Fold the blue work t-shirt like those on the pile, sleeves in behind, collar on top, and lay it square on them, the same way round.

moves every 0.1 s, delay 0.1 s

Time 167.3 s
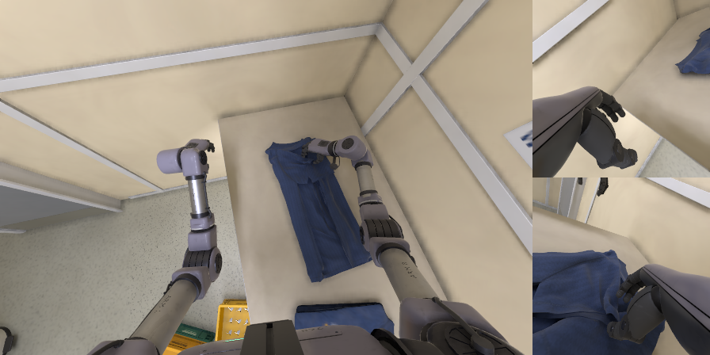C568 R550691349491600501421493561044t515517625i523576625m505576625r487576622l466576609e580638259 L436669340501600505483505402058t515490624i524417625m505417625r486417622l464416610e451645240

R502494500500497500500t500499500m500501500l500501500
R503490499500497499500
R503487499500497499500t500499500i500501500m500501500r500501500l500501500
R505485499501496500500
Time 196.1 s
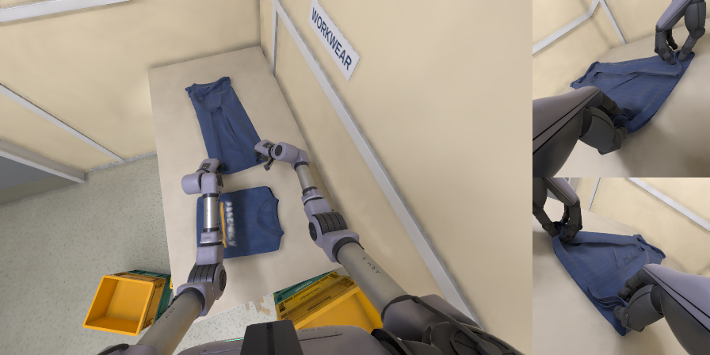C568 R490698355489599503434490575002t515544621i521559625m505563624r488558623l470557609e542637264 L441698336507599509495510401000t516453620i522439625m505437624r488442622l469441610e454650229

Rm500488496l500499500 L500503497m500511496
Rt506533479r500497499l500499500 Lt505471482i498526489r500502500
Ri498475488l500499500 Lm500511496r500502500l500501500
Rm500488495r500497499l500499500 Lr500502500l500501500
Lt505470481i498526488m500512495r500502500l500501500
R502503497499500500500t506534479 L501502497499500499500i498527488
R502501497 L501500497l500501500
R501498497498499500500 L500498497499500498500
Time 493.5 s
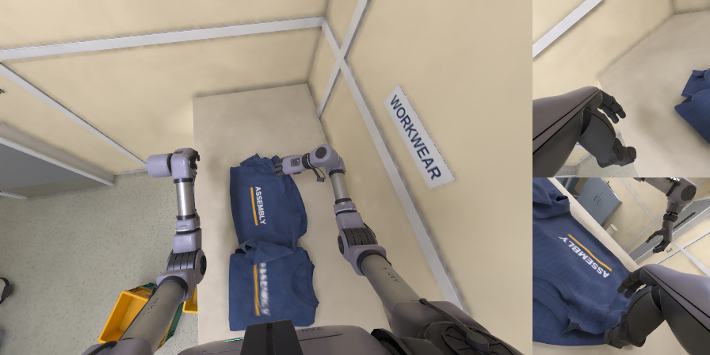C568 R521694331488598516401489489065t515507624i524587625m505587625r486586622l464587609e565644253 L419680336504600495509494401051t515486624i524420625m505420625r486420622l465420610e439646238

L484510501507497510500
L482511500509497512500
L481511498510498514500
L481509498510499516500
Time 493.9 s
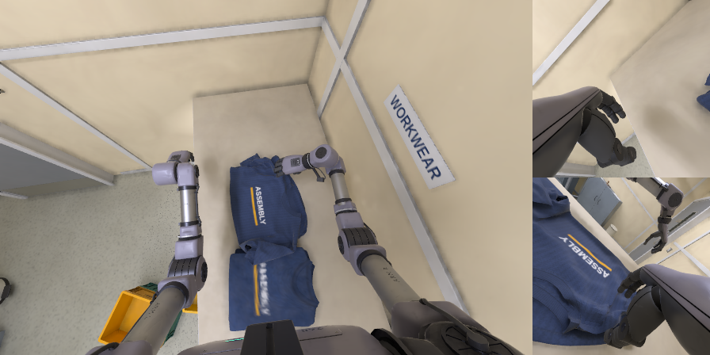C568 R521694332488598516401489490065t515507624i524587625m505587625r486586622l464587609e565644253 L411684336489599506513507401051t515486624i524420625m505420625r486420622l465420610e440648234

L483507498511501517500
L485505499513503518500
L489501499515505519500
L495495503516508518500
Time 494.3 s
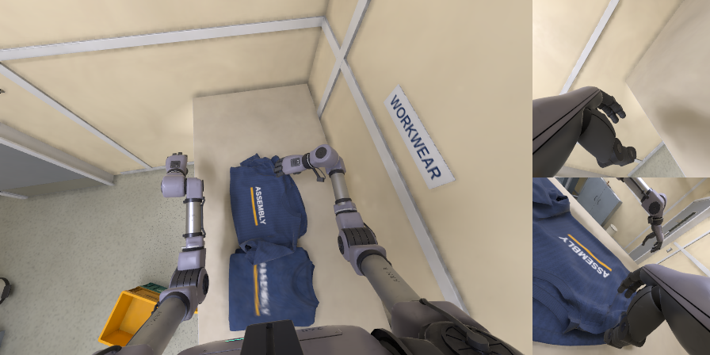C568 R521694331488598516401489490065t515507624i524587625m505587625r486586622l464587609e565644253 L403686336465590524506528404051t515486624i524420625m505419625r486419622l465420610e441651225

L501491508517511515500
L507486513518514513500
L514482515518517510500
L523477517518520507500
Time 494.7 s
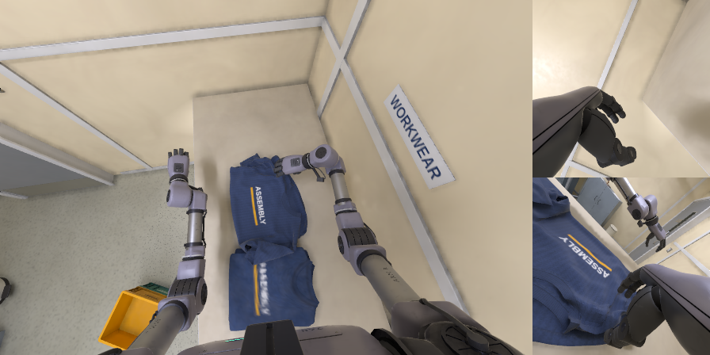C568 R521694331488598516401489490065t515507624i524587625m505587625r486586622l464587609e565644253 L404680342453571552481550415051t515486624i524420625m505419625r486419622l465420610e440653219

L533473518517524506500
L544470518515528506500
L554472516510532506500
L559478511505534506500
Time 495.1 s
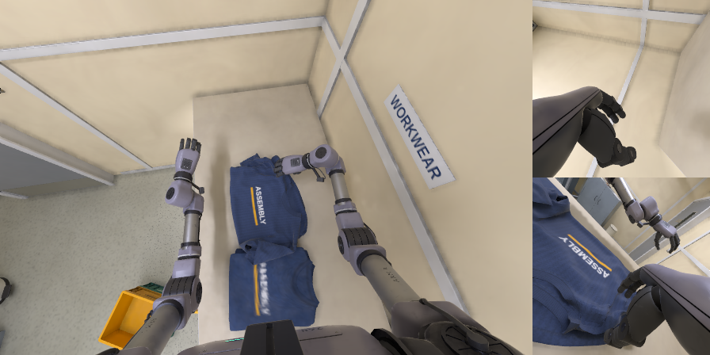C568 R521694331488598516401489490065t515507624i524587625m505587625r486586622l464587609e565644253 L421668350473552581448563442051t515486624i524420625m505419625r486419622l465420610e436652219

L559491503499535506500
L554504494492533507500
L545515487486530508500
L535523482482527508500
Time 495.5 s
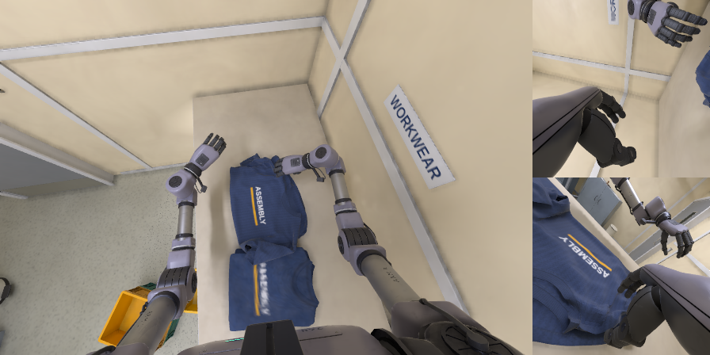C568 R521694331488598516401489490065t515507624i524587625m505587625r486586622l464587609e565644253 L448666349508555583420553472051t515486624i524420625m505419625r486419622l465420610e432650226

L523526479479523508500
L514528476477519509500
L506528475477515510500
L499526476477511510500
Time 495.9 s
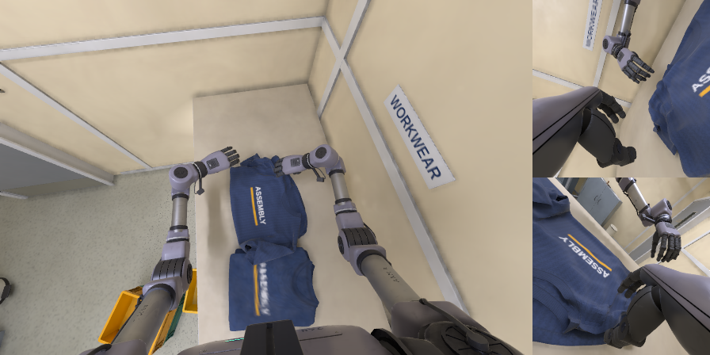C568 R521694332488598516401489490065t515507624i524587625m505587625r486586622l464587609e565644253 L457680338521580557407534486051t515486624i524420625m505419625r486419622l465420610e429648232

L495521478479508509500
L492517481482506509500
L491513483484504508500
L493509487488502506500
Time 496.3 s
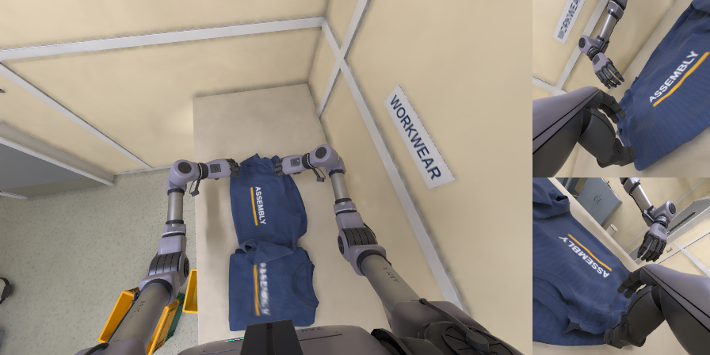C568 R521694331488598516401489490065t515507624i524587625m505587625r486586622l464587609e565644253 L454690327512596527402515489051t515486624i524420625m505419625r486419622l465420610e426645237

L494506491491501504500
L497503495495501502500
hold
L500500501
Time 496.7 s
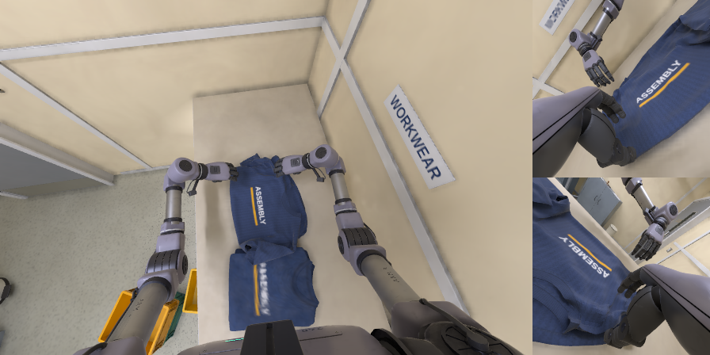C568 R521694331488598516401489490065t515507624i524587625m505587625r486586622l464587609e565644253 L453692324509598518401511489051t515486624i524420625m505419625r486419622l465420610e426644238

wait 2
L500500500
Ri500499500l500499500 Li500501500m500501500r500501500
R501505500499499500500t500501500m500499500r500499500 L500506500
R503513501498499501500t501500500 L501515500499500499500t500499500
R504517502498500502500t500502500i500498500l500499500 L502521500498500498500t500497500i500501500r500501500l500501500
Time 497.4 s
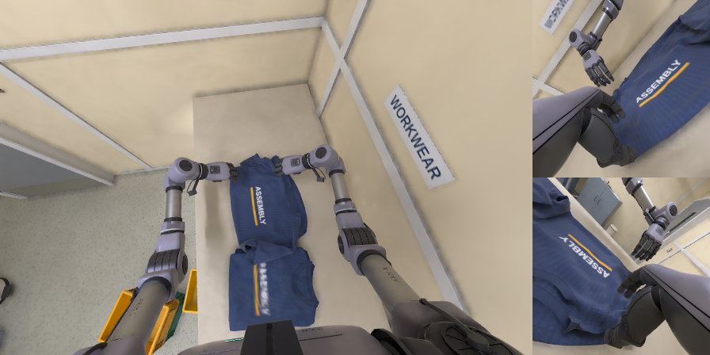C568 R521695331488598516401489489064t515507624i524586625m505587625r486586622l464586609e565644254 L453693324509598518401511489051t515486624i523420625m505420625r486420622l465420610e426644238

R505518502498500502500t500508500i500495500m500498500r500498500l500498500 L502521501498500497500t500499500l500499500
R504516502498500502500t500501500i500498500 L502519501498500497500t500498500i500502500m500501500r500501500l500502500
R503515501497500502500t500505500i500496500m500498500r500498500l500499500 L501517500498500498500t501491499i500505499m500503499r500502500l501503500
R503514501497499502500t500499500i500500501m500498500 L501516500498500498500t500499500i500501500m500501500
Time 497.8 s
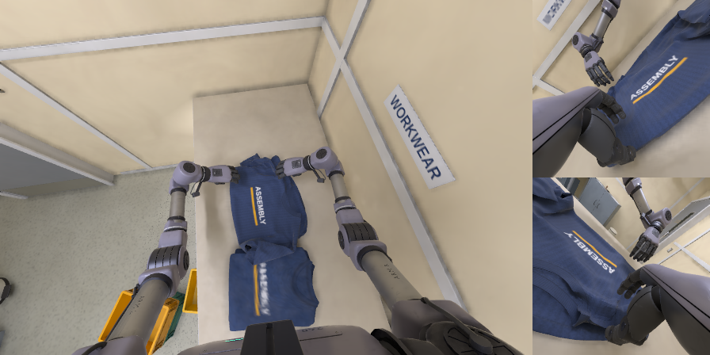C568 R523703332484598512402486489057t515512624i524582625m505585625r486584622l464584609e565642257 L454702324513598515402514489048t515484624i523421626m505421625r486421622l465420610e427643241

R503514501498499501500m500500501 L501516500498501497500t500492499i500504500m500503500r500502500
R502513501498500501500t500501500i500499500r500498500l500499500 L500514501498501497500t500503500i500500501m500502500
R501511501498500502500t500500499i500499500m500498500 L500513501498500498500
R501510501t500500499r500499500l500499500 L500511500i500499500
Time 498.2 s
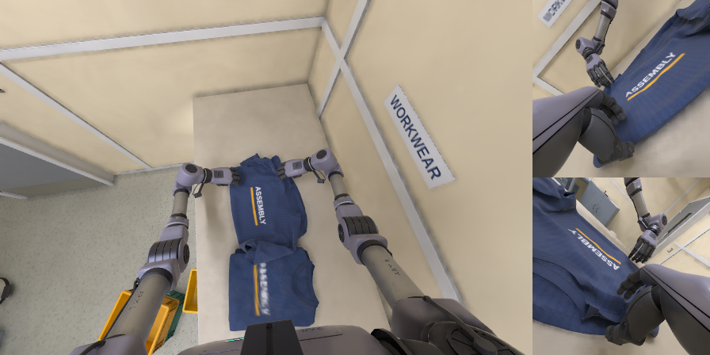C568 R524709332482598508402483489056t515512624i524582626m505584626r486583622l464583609e564639262 L454709324517598512402518489039t515478624i523425625m505424625r487423622l466423610e427640246

R501509500499500500500t500499500 L500509500
R500509499 L500508500500500500500
R499507500 L500507500
R499505500 L500505500
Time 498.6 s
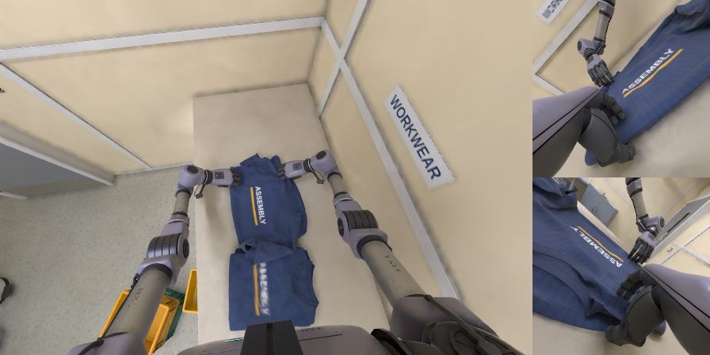C568 R524713332481598506402481489055t515511624i524581626m505582625r486582622l465582609e564637266 L454713324518598511402519489043t515482624i523424626m505424625r487423622l466423610e427638249

hold
hold
Rt498500500 Lt499501501i500501500
R499504498500499502500t498501500r500497500l501497500 Lt499500501r500504500l501503500
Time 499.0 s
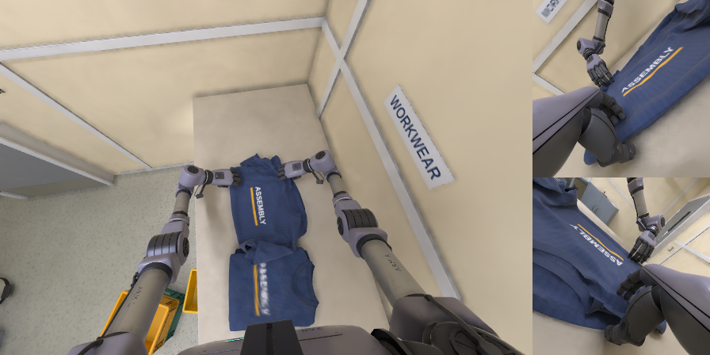C568 R524713333482598507402482489055t516512624i524581626m505582625r486582622l465582609e563636266 L454714325517598511402519489042t516482624i523424626m505424625r487423622l466423610e427638250

R498504498t499516498i499492499m500496499r501494500l501494500 L501503499500500499500t499492499i500505499m500502500r501507500l501506500
R497504498500500503500t501533493i499483497m500491498 L501504499500500498500t501477495i499512498m500506499l501506500
Rt503548484i498476494m500486497r500496500l501496500 L502504498t501471493i499514497m500507499
R498501499500500503500t504538485i498478494m500485497r501494500l501495500 L503502499t503466487i499518495m500511497r500503500l501504500
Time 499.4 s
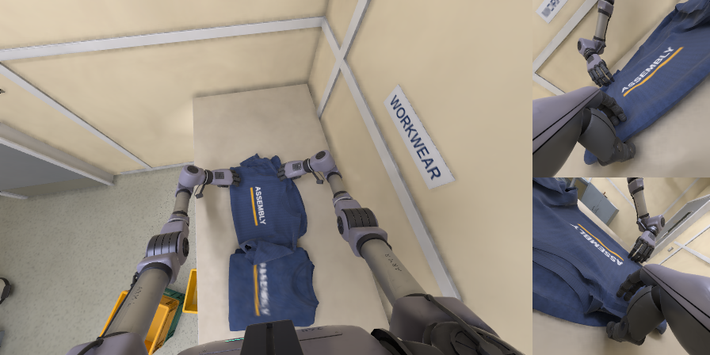C568 R524714333480598507402481489035t516525622i523573625m505577624r487577622l466577609e563636267 L454714325518598511402519489032t516475623i523430625m505426625r487429622l467428610e427638250

R499499500t502518492i499485496m500488498r501492500l502492500 L502499501501500498500t503472486i499518494m500513497r501506500l501506500
R499500500500500502500t500503501i499488498m500492500r501490500l502490500 Lt502484493i499514496r501507500l501507500
R499501499t499498503i499490499r501491500l502491500 L500500499500500499500t501489496i499514496m500506499r501506500l501506500
R500501500500500501500t499493505i499494499m500497501r501492500l501493500 Lt501492497i499513496m500505499r500505500l501505500
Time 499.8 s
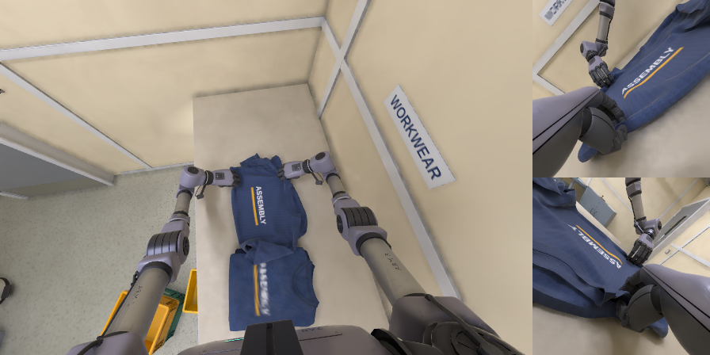C568 R522714332477597506403477489000t518551615i522563624m505564623r487568622l467569609e563635268 L455714324520597511403521489000t517452617i522438624m505437623r488435622l468434610e428638251

R499501499t499493504i500495499l501495500 L500501500500500499500t500495499i499512497m500505500r500505500l501504500
R499501499499500501500t499491504i500498500r500498500l500499500 Lt500498500i499511497m500504500l501503500
R499501499499500502500t499485505i500503501m500501501r500502500l500502500 L501500500500500499500t500494498i499512496m500505499r500503500l501503500
R499501500t499490504i500503501r500500499l500501500 Lt501491496i499514495m500506498r500503500
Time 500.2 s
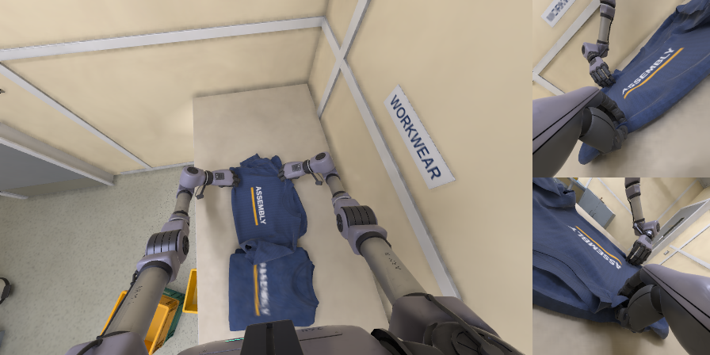C568 R522714332475597506404476489002t516544620i522560624m505563624r488561622l469562609e563635268 L455714324521597511403523489000t517453619i522439625m505439624r488441622l469440610e428637251

R499502499500500501500t500503500i500498500m500498500r500497500l501497500 L501501500500500499500t501488495i499516495m500507498l500502500
R498502499500500501500t502520492i499489496m500494497 Lt503477487i498522491m500510496
R498502499500500501500t504533482i498481492m500489495 L500501500500500499500t503474485i498524490m500511495r500502499l500501500
R499502500500500501500t505532480i498480491m500489495r500498500l500498500 Lt503474484i498525489m500511495l500502500
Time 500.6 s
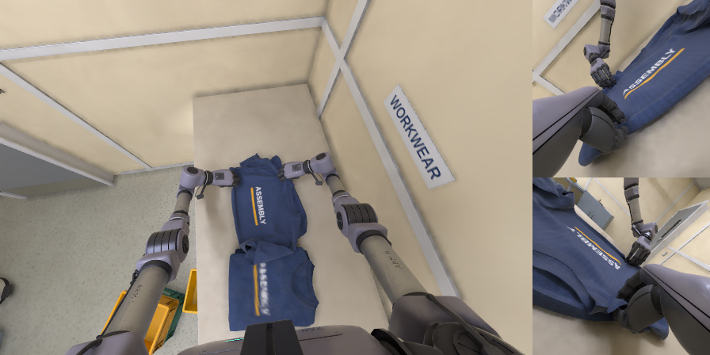C568 R521715332473596506404474489002t516544621i522559624m505562624r488559622l469560609e562633270 L455714325523597511404524489000t517452619i522439625m505440625r488443622l470443610e428636252

R500501500500500502500t505530482m500489496 L501501500500500499500t504474484i498526489m500512495r500503500
Rt505530482 Lt504474483i498527488l500502500
R500501499500500501500t505530481i498479491m500488495r500498500l500499500 L500501500500500499500t504473483m500513495
Rt505531481m500487495l500498500 Li498527488r500502499l500501500
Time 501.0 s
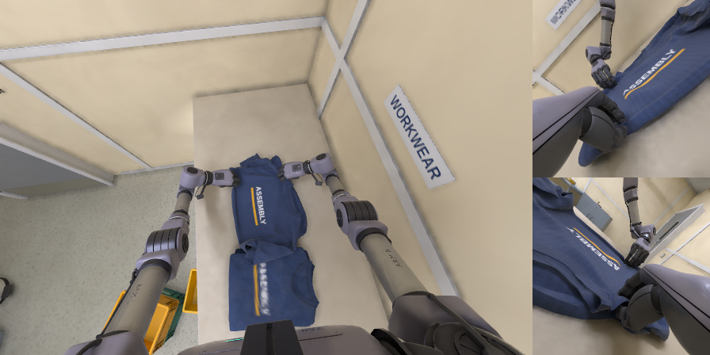C568 R521715332471595506405471489000t515546620i522560624m505562625r488558622l470558609e562632271 L456715325524596511404525489000t517452619i522439626m505441625r489445622l470445610e427636253

Ri498478490r500498500 Lm500513494l500501500
Rr500498499 Lt504472483i498528488r500502500l500501500
Ri498477490m500486494r500498499l500499500 Lr500502500l500501500
Lt504472482m500513494l500501500
Rt506531480r500498500 Lt504471482i498529487m500514494l500501500
Rl500499500
hold
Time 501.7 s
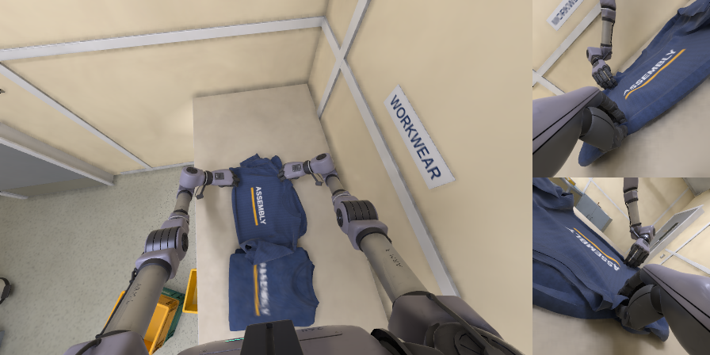C568 R521715332470595506405471489000t515546620i522560625m505561625r488556622l470556609e562632271 L456714325525596511404526489000t517452620i522438626m505441626r489447622l471447610e427636253

Lt504471481r500502500l500501500
Li498530487
R500501500 L500501499
R500496500 L500496499501500500500t504470481r500502499
R500490499501500499500i498476489 L500491499m500515493l500501500
R500488498 L500488499501499501500r500502499
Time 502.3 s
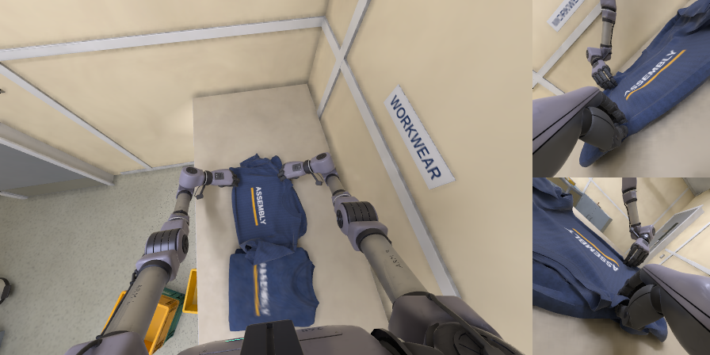C568 R521713332470595506405471489000t515546620i522560625m505561625r489555622l470555609e562633271 L456713325525596512404526489000t517452620i522439627m505441626r489448622l471448610e427637252

R500487499502501500500 L499487499502499501500i498530486
R501486501502501500500t506531480 L499486500502500500500t504469480r500502500
R501486499 L500486499502500500500
R500486500502501500500 L500487500
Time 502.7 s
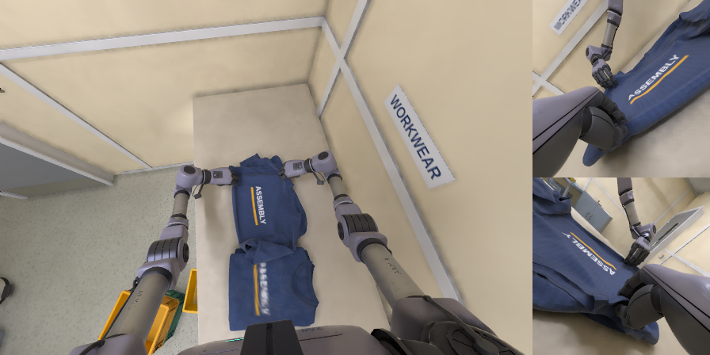C568 R521708332471595509405472489000t515546620i522560625m505561625r489555622l470555609e564639263 L455707324524596514404525490000t517452620i522439627m505442626r489449622l471448610e427640246

R500486500m500486494 L500487500501499500500
R500487499501500500500 L499487499502499500500
R501486500502500499500 L500486500
R501487500r500499500 L500486500501500500500
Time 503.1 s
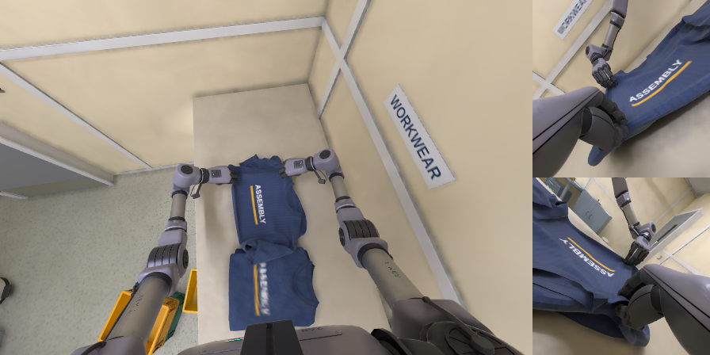C568 R521701332472595512404474489000t515547620i522560625m505561626r489555622l470555609e566642258 L455701324523596517404525489000t517452620i522439627m505442626r489449622l471448610e426643241

R500487500502501500500 L500487500502500500500
R500486500 L500487500
R500488499501500500500 L500488499501499500500
R500492500 L500492500
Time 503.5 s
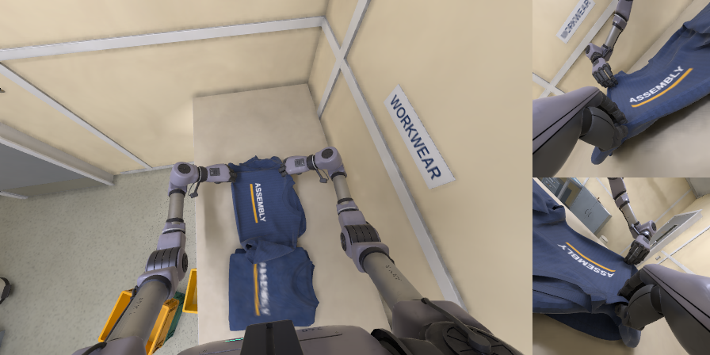C568 R521695332473595514404474489000t515547620i522560625m505561626r489555622l470555609e567643255 L455695324523595519404525489000t517452620i522439627m505442626r489449622l471448610e426644239

hold
hold
R500500501
hold
hold
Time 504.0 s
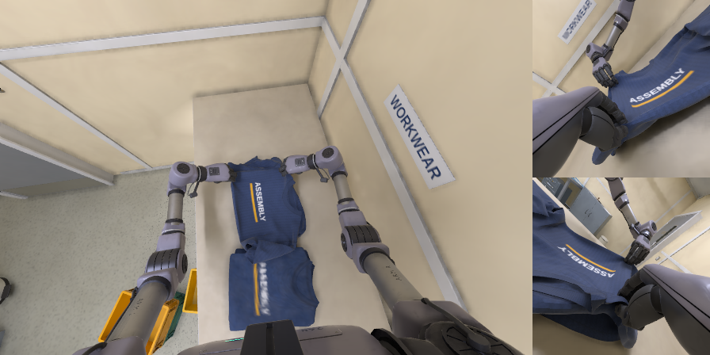C568 R521694332473595514404474489000t515547620i522560625m505561626r489555622l470555609e567643255 L455694324523595520404525489000t517452620i522439627m505442626r489449622l471448610e426644239

L499500501
R500499501
hold
hold
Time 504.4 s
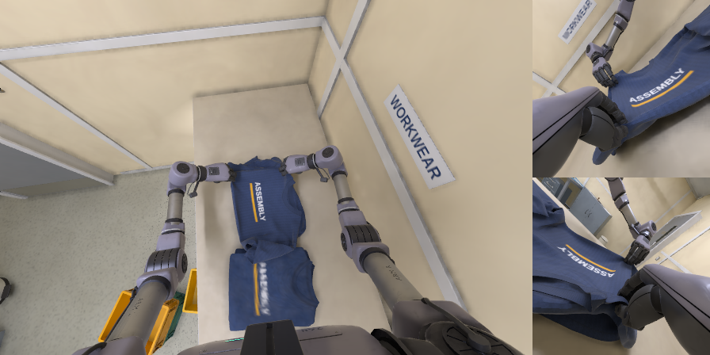C568 R521694332473595514404474489000t515547620i522560625m505561626r489555622l470555609e567643255 L455694324523595520404525489000t517452620i522439627m505442626r489449622l471448610e426644239

hold
hold
R500500500
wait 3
R497506500500500498500 L497506500499501501500
R494512499499500497500 L495512500498501502500
R492513499498500497500 L493514500498500502500
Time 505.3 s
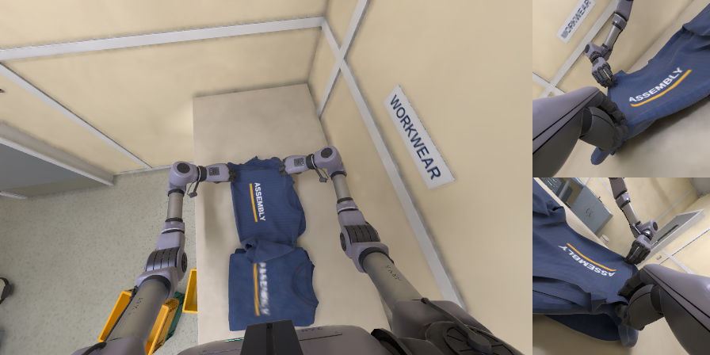C568 R521696332474596514404476489000t515547620i522560625m505561626r489555622l470555609e566643255 L454696324522596518404525490000t517452620i522439627m505442626r489449622l471448610e425644239

R493513500498500497500 L494514499498500503500
R493513500498500497500 L494514499497500503500
R493513499498499497500 L495513500498501503500
R493513499498499497500 L494514500498501503500
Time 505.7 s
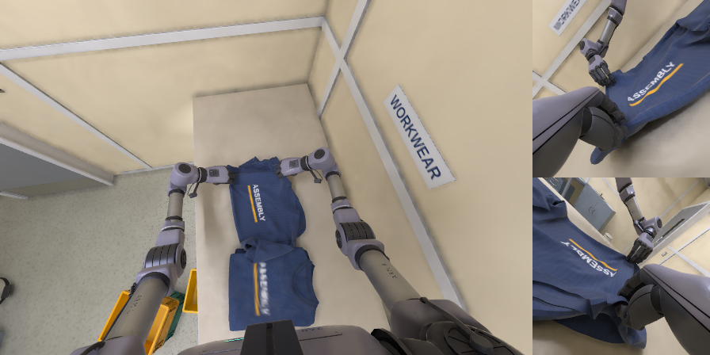C568 R517703331479597510403480489000t515546620i522560625m505561626r489554622l470555609e562642258 L451703324518597515403520489000t517452620i522439627m505442626r489449622l471448610e425642243

R494513499498500496500 L495514500497500503500
R493514499498500496500 L495514499497500503500
R492514499499499496500 L495514499497500504500
R493513499499499495500 L496512500498500505500
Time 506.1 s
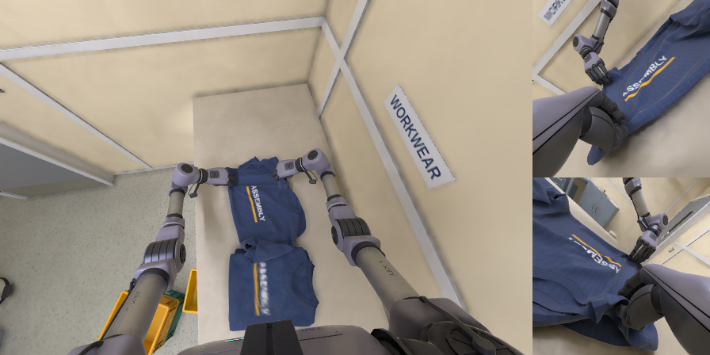C568 R515708331484598507402485489000t515546620i522560625m505561626r489554622l470555609e560641260 L449709323514598511402516489000t517452620i522439627m505442626r489449622l471448610e425640245

R494509499499500495500t505529482i498477490m500487494 L497509500498501504500
R496505500t504523488i498481493m500489495 L498506499t503478488i498524490m500512494r500499499l500499500
Rt503516493i499486495m500491497 L498501500499500501500t500496499i499513496m500506497r500495499l499495500
Rt502511496i499488496m500492497r500499500l500499500 Lt498510503i500504498m500501499r499493500l498493500
